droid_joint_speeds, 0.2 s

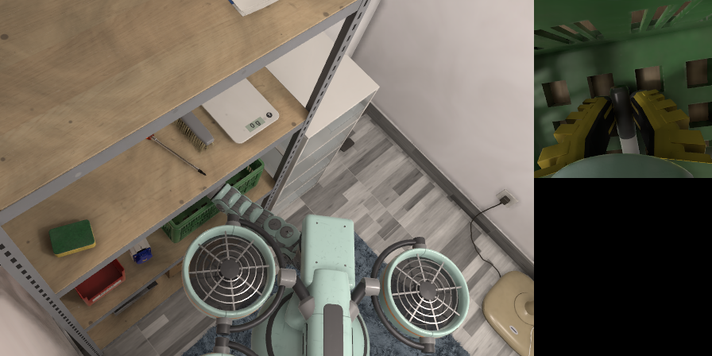R joints -48 25 -5 7 13 -33 -74, 473 452 27, -20 19 -96, 71 71 -1, 17. Torso joints 328. Camera -230 385 1739, 45 -14 -88, 6 -98 19

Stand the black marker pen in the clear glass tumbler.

[0.02, 0.02, -0.02, 0.08, 0.01, -0.12, 0.11, 0.85, 0.000]
